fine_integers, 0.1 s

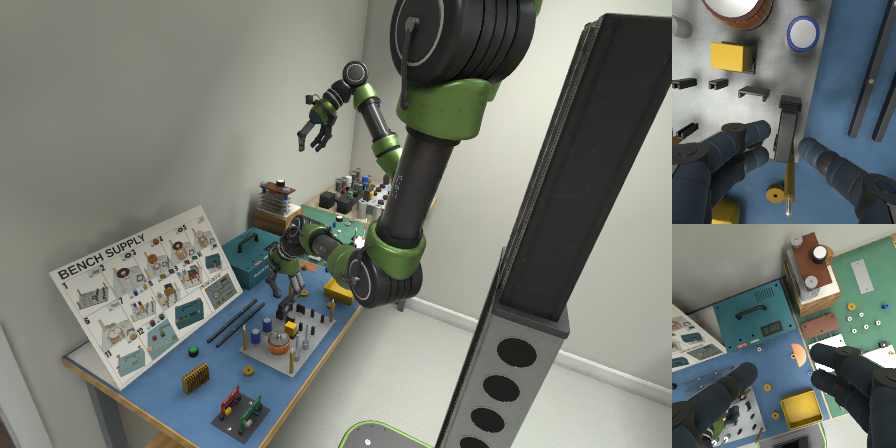R 534 -267 1243, 37 -4 -93, -26 -96 -6, 42, tips 0 -30 145, 12 29 147, -12 29 146. L 446 -14 877, -6 -1 -100, 100 4 -6, 22, tips 0 20 145, 12 -19 147, -12 -19 146. Base. Camera -1 706 1556, 35 -82 -46, -89 -44 9
53416,-26685,124260,-30440,4156,-5936,4172,0,-2991,14526,1152,2898,14692,-1151,2885,14635,44639,-1411,87661,-21510,-22407,748,2220,0,2027,14508,1151,-1906,14688,-1152,-1899,14640,0,0,0

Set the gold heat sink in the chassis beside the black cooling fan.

53419,-26683,124257,-30444,4156,-5933,4162,0,-3008,14526,1151,2871,14689,-1152,2860,14620,44645,-1408,89388,-21505,-22391,748,2200,0,1972,14502,1151,-1919,14683,-1151,-1853,14631,-5,7,1
